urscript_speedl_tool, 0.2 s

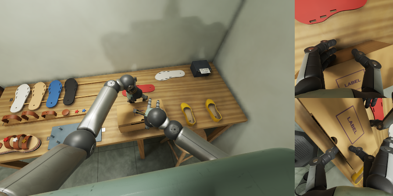R 8 712 345, -13 90 43, 28 -38 88, 26, tips 0 -23 145, 23 99 132, 0 21 147, -23 102 130. L -53 747 487, 20 96 19, 97 -17 -15, 40, tips 0 30 145, 23 -28 146, 0 -28 146, -23 -28 146. Base. Head -10 56. Camera 1630, 0 83 56, 100 0 0

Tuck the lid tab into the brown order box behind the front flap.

speedl(in_tool([0.000, 0.000, 0.000, 0.00, 0.00, 0.00]), a=5) # right
rq_move(202) # right
set_thumb([0.000, 0.000, 0.000]) # right
set_index([0.000, 0.000, 0.000]) # right
set_middle([0.000, 0.008, 0.000]) # right
set_ring([0.000, 0.000, 0.000]) # right
speedl(in_tool([0.000, 0.000, 0.000, 0.00, 0.00, 0.00]), a=5) # left
rq_move(174) # left
set_thumb([0.000, 0.000, 0.000]) # left
set_index([0.000, 0.000, 0.000]) # left
set_middle([0.000, 0.000, 0.000]) # left
set_ring([0.000, 0.000, 0.000]) # left
set_base([0.000, 0.000, 0.00])
set_head([0.00, 0.00])
